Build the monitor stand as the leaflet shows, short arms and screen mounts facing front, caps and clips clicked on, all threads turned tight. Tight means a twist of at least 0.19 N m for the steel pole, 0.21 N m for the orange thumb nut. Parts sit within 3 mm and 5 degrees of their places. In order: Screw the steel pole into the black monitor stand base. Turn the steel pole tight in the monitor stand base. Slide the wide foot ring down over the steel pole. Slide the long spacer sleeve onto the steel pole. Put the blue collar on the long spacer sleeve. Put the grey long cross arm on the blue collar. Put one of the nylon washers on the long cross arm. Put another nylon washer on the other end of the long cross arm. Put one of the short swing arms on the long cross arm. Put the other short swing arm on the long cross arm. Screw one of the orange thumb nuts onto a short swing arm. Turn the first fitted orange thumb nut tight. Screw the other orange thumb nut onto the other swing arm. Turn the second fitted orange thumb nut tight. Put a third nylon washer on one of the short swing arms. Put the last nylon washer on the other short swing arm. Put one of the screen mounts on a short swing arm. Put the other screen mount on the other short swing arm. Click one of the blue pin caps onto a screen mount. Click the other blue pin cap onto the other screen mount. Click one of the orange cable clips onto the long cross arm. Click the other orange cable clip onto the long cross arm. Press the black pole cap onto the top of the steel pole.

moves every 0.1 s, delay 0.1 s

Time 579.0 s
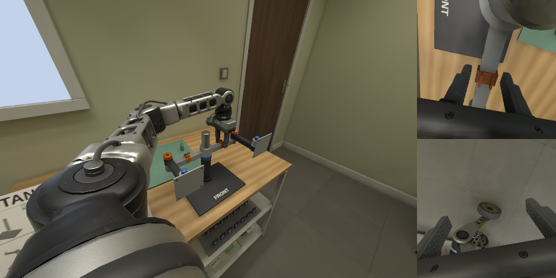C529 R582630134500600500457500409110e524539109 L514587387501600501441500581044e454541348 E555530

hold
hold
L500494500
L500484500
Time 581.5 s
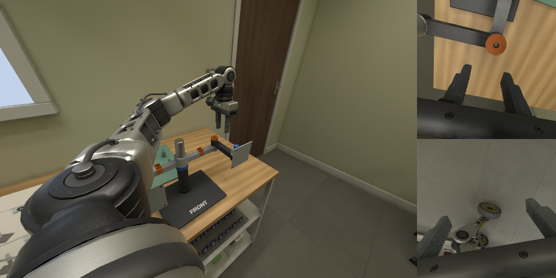C529 R582630134500600500457500410110e527539111 L514568387501600500441500581044e460536350 E555530

B555500509
B557500509
B552501509
B543501507
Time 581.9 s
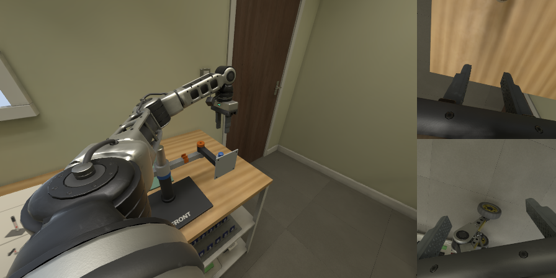C529 R582630134500600500458500409110e527539111 L514568387501600500441500581044e459536350 E555530

B530500505
B515500503
hold
hold
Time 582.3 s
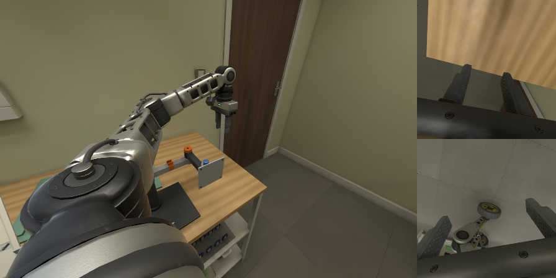C529 R582630134500600500458499409110e524539109 L514568387500600500441500581044e457536348 E555530

hold
hold
hold
hold
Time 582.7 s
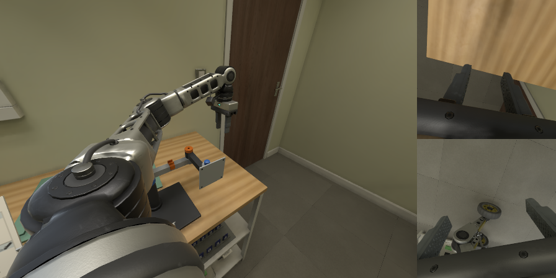C529 R582630134500600500458500409110e524539109 L514568387501600500441500581044e457536348 E555530

L486504500499504501514
L470509499498508502500
L457513499498511503500
L450515499498513504500
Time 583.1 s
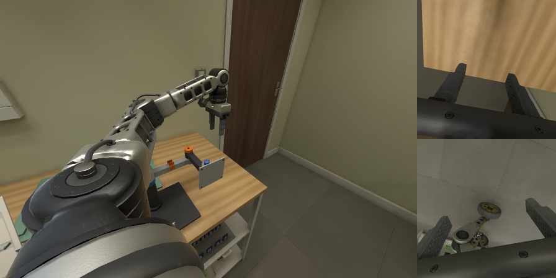C529 R582630134500600500457500409110e524539109 L503572387498600498450500587058e448537346 E555530

L447516499498515505500
L446516500498515505500
L446515500498514504500
L446515499498514504500
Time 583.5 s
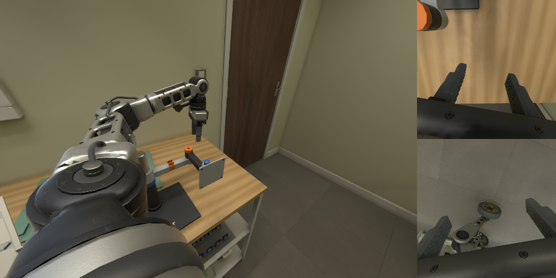C529 R582630134500600500457500409110e524539109 L479579387490599497471500596058e432536340 E555530

L447516499499515505500
L447516500499515505500
L446516501499514505500
L446515501500514505500e476496479
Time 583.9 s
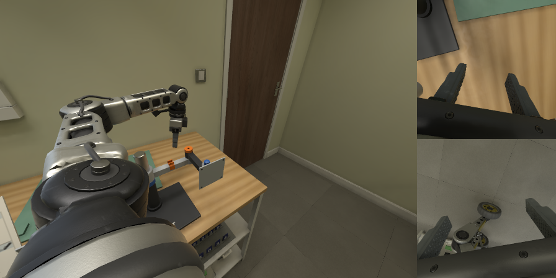C529 R582630134500600500457500409110e524539109 L455586387483598498492501600058e420533331 E555530

L447515500500515505500e478495478
L447516500500515505500e481492479
L446516501501514506500e484492481
L447515501501514505500e485495481
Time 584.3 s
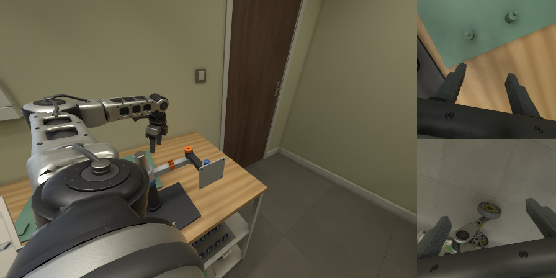C529 R582630134500600500457500409110e524539109 L431593387475597504515500599058e411530322 E555530

L447515501501515504500
L447515501502515505500
L447515501502515505500
L447515501502515505500
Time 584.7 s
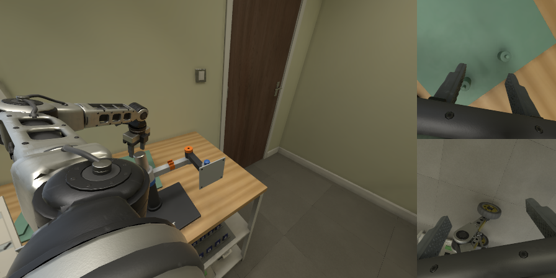C529 R582630134500600500457500409110e524539109 L407600388470595512537500593058e406528314 E555530

L447515501502514505500
L447515501502514504500
L448515502503515504500
L448515502503515504500e494513490
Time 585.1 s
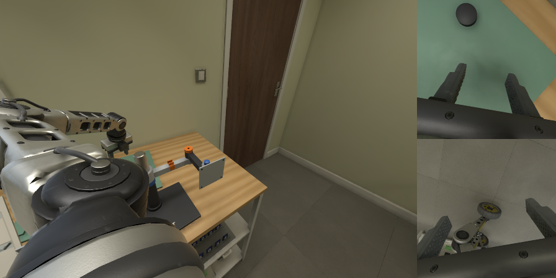C529 R582630134500600500457500409110e524539109 L384607388468592522557500582058e403529309 E555530

L449515501503514504500e495517492
L452514501503514504500e496520494
L460511502503512503500
L471509501502508502500
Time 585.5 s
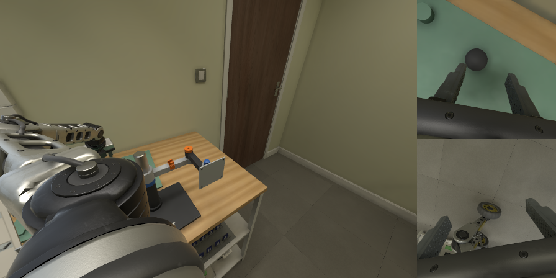C529 R582630134500600500457500409110e524539109 L365612389468589532571500571058e402535307 E555530

L485505501501504501500
hold
hold
hold
L501509501
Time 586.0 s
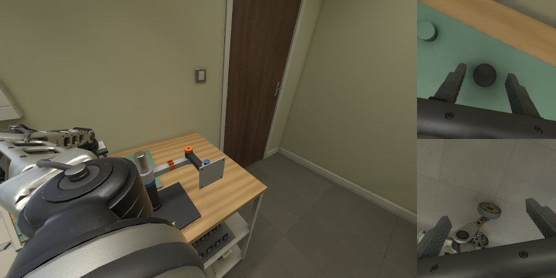C529 R582630134500600500457500409110e524539109 L359614389469588535574500567058e402540307 E555530

L501518502500501501500
L501520502
L500517500
L500514500
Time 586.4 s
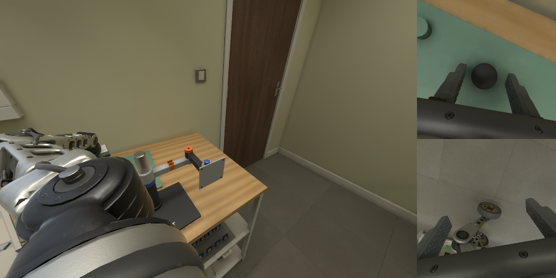C529 R582630134500600500457500409110e524539109 L359621389468588535575501566058e403545309 E555530

L500511500
L501506500
L500502500
hold
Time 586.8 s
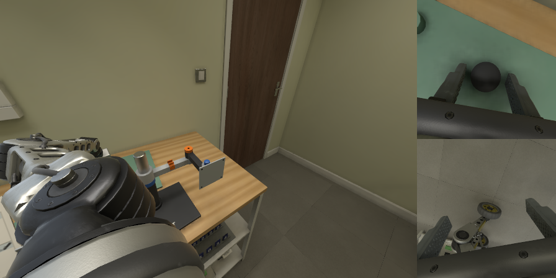C529 R582630134500600500457500409110e524539109 L359625389468588535575501566058e404547310 E555530

hold
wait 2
L500500499
L499501499
hold
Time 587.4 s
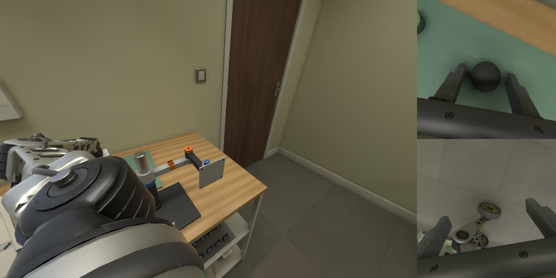C529 R582630134500600500457500409110e524539109 L359625389468588535575501566058e404547310 E555530

L500500500
hold
hold
L500500500500500500460
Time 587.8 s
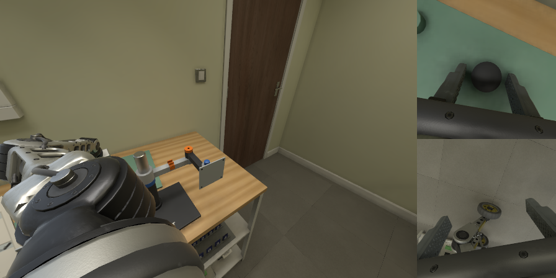C529 R582630134500600500457500409110e524539109 L359625389468588535575501566058e404547310 E555530

L500500500500500500460
L500500500500500500460
L500500500500500500490
L500500500500500500490
L500500500500500500490
L502493499500499500500
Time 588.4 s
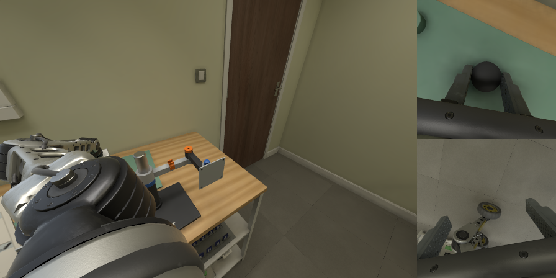C529 R582630134500600500457500409110e524539109 L359625389468588535575501566041e404547310 E555530

L505480497500497500500
L514471493500492499500
L527467487500486499500
L536467484500483500500
